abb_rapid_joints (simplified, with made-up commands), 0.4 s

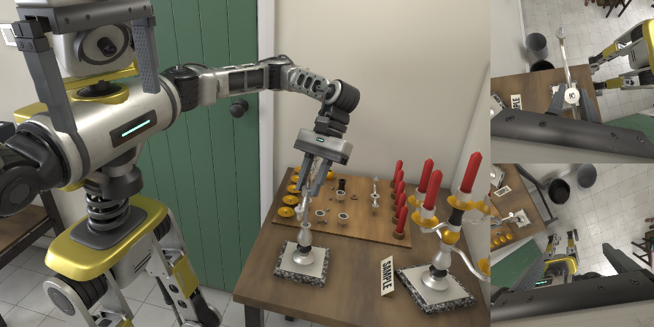R joints 165 39 -116 96 -32 110 -126, 285 -187 533, 0 0 -100, 0 -100 0, 110. L joints 83 63 -80 108 -63 78 -62, 394 183 223, -13 -53 -84, -97 24 0, 26. Torso joints 448. Base. Camera 571 -433 648, -41 77 -50, 89 45 -3
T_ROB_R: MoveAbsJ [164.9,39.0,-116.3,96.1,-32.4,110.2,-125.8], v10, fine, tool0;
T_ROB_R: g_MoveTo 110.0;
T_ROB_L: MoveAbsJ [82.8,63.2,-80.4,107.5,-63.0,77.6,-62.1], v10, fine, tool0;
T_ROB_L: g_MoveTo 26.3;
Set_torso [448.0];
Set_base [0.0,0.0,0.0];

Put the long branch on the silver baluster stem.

T_ROB_R: MoveAbsJ [164.8,39.0,-116.3,96.1,-32.4,110.2,-125.8], v10, fine, tool0;
T_ROB_L: MoveAbsJ [77.1,62.6,-85.5,106.1,-67.0,70.0,-67.2], v200, fine, tool0;
T_ROB_L: g_MoveTo 20.5;
Set_base [-0.1,0.0,0.0];
